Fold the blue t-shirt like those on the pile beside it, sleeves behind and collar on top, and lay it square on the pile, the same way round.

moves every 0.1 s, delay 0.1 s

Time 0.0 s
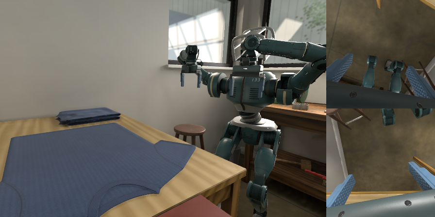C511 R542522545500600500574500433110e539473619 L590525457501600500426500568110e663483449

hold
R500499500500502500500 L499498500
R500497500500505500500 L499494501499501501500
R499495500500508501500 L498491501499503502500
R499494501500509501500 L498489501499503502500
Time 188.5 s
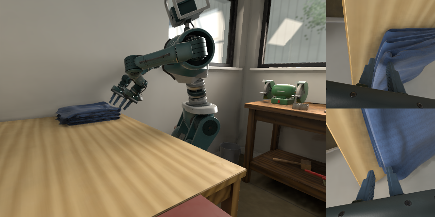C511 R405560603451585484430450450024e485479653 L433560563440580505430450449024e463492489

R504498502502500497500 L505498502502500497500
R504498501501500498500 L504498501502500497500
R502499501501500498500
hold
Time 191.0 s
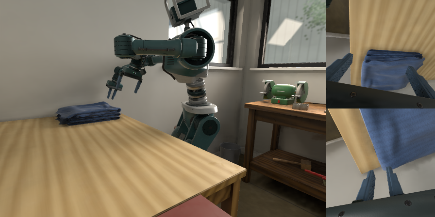C511 R399550604465593503422473444024e474475647 L447525526467594505421475444110e462474446

R491499497503501498500 L505486460500499495500
R490500497503500499500 L505487460500499495500
R490500497503500499500 L505488461499499496500
R491501497503500498500 L504489462499499496500
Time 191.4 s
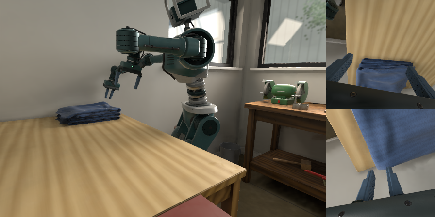C511 R395550603467594508421477443024e469475643 L450519509474596504420481443110e470472430

R492501497502500498500 L504491464499499496500
R492501497502501499500 L503492466500499496500
R493501498502501499500 L502493470500499497500
R494501498502500499500 L502494475500500498500
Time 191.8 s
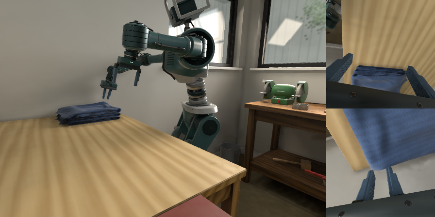C511 R392550601469595511420481443024e465475639 L451515494479598504420485442110e479471417

R496500499 L502497485499500498500
hold
hold
L500500500
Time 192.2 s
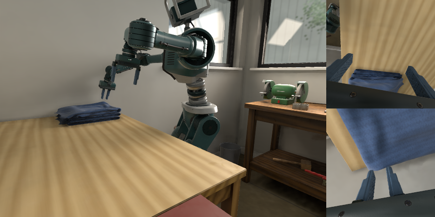C511 R390550601470595512420482443024e464475638 L452514489481598503419486442110e482471415

R500500500
R500502500
R500505500
R500506500
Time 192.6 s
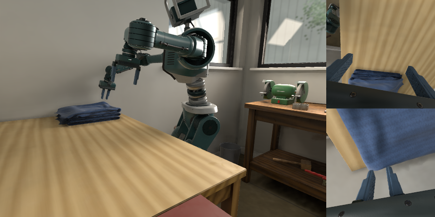C511 R390551601470595512420482443024e464476638 L452514488481598503419486442110e482471415

R500506500
R500506500
R499506500
R499506500
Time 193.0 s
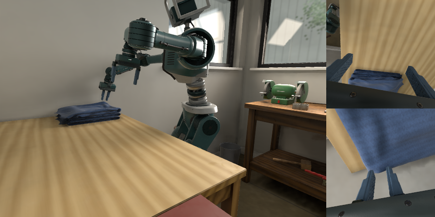C511 R390554601470595513420482443024e463477637 L452514488481598503420486442110e482471415

R500506500
R500506500
R499505500
R499506500
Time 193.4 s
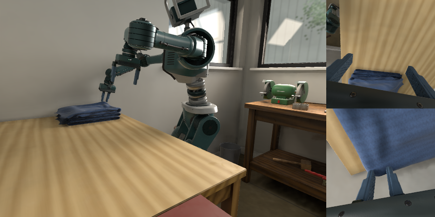C511 R390556601470595512420482443024e463478637 L452514488481598503420486442110e482471415

R500506500
R500506500
R499505500
R499506500
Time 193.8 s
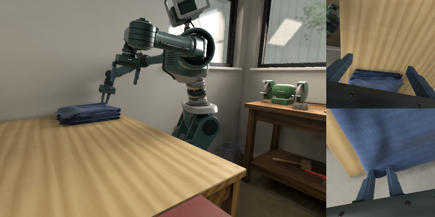C511 R390559601470595512420482443024e462479636 L452514488481598503420486442110e482471415

R500506500
R500506501
R500506500
R499506500
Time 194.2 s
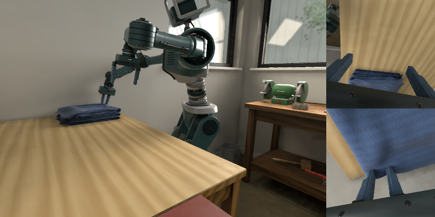C511 R390561601470595512420482443024e462480636 L452514488481598503420486442110e482471415

R499506500
R500504500
R500502500
R500500500
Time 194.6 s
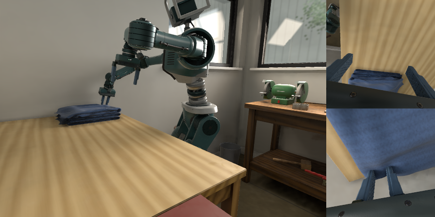C511 R390563601470595512420482442024e462481635 L452514488481598503420486442110e482471415

R500497500
R500495499
R500494499
R500494499
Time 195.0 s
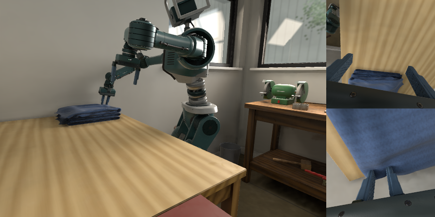C511 R390562601470595512420482443024e462480635 L452514488481598503420486442110e482471415

R500494500
R500494500
R500494500
R500494500
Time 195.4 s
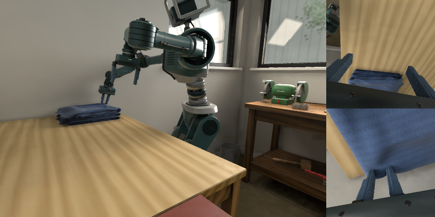C511 R390559601470595512420482443024e462479636 L452514488481598503420486442110e482471415

R500494500
R500494500e498494499
R501494499
R501494499
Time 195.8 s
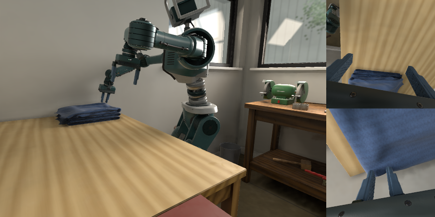C511 R390556601470595513420482443024e462477636 L452514488481598503420486442110e482471415

R501495500
R500495500
R500494500
R500494500
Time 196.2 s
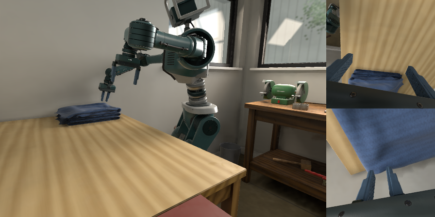C511 R390554601470595512420482443024e463476637 L452514488481598503420486442110e482471415

R500494499
R500494499
R500494499
R501495500
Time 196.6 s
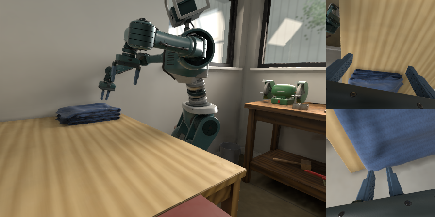C511 R390551601470595512420482443024e463475637 L452514488481598503420486442110e482471415

R501496500
hold
hold
hold
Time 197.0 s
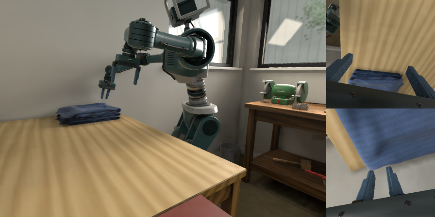C511 R390550600470595512420482443024e463475637 L452514488481598503420486442110e482471415

R501494498500500499540
R502487497499500499540
R503482495499500499540
R504482495499500499540
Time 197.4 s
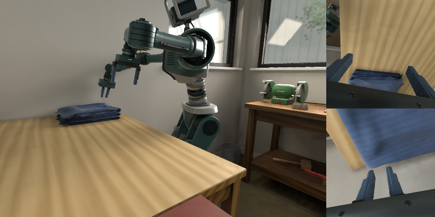C511 R391545599471595512420483443024e464473638 L452514488481598503420486442110e482471415

R504480492498499499540
R505478491498499499540
R507477489498500498540
R507476487498500498540
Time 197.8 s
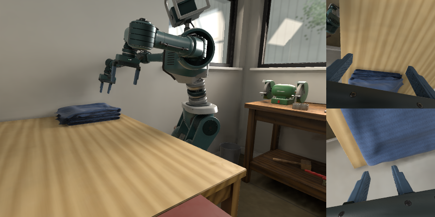C511 R393536596473596509420482443054e465470639 L452514488481598503420486442110e482471415

R508476485498499498540
R509475482498499498540
R510475480498500498538
R511475478498500498500
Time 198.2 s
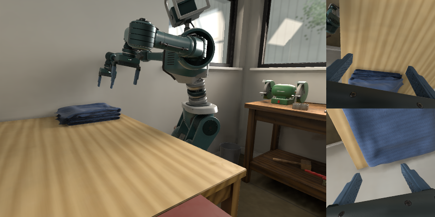C511 R397525588475597506420483442090e464467638 L452514488481598503420486442110e482471415

R512476477498499498500
R513477474497499498500e495489493
R513478472497500498500e494487491
R513479471498500498500
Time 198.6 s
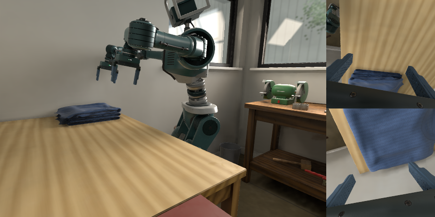C511 R403515577478597502420483443110e462462635 L452514488481598503420486442110e482471415

R514480469498499498500
R515481468498499498500
R515483468498499499500
R514485469498499499500
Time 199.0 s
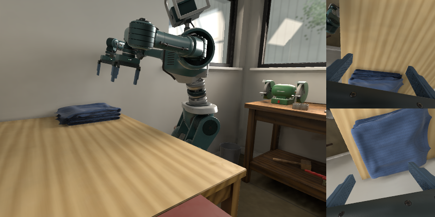C511 R409507564480598499420483442110e458458629 L452514488481598503420486442110e482471415

R513486470498500498500
R513487470498500498500
R512489471498499499500
R512491473498499499500
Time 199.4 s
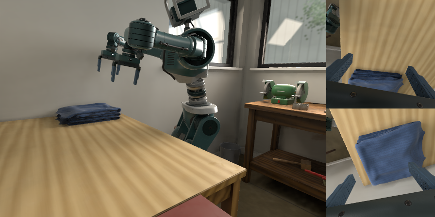C511 R414502551482598496420483442110e454455622 L452514488481598503420486442110e482471415

R511492477e495491486
R509493480499500499500
R505496488499500499500
hold
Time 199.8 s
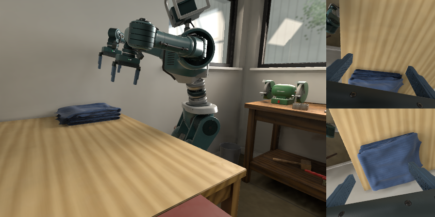C511 R418499543483598495420483442110e452452616 L452514488481598503420486442110e482471415

R500501500
hold
hold
hold
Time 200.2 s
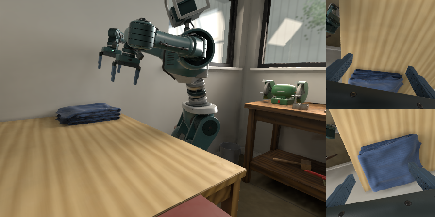C511 R418499543483598495420483442110e452452616 L452514488481598503420486442110e482471415

hold
hold
hold
hold
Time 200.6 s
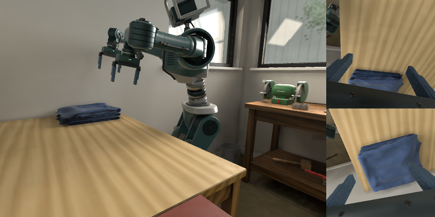C511 R418499543483598495420483442110e452452616 L452514488481598503420486442110e482471415

hold
hold
hold
hold
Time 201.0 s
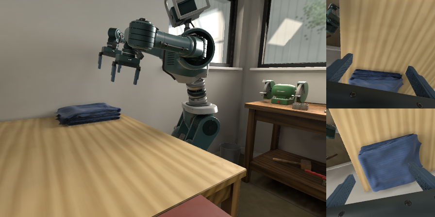C511 R418499543483598495420483442110e452452616 L452514488481598503420486442110e482471415

done
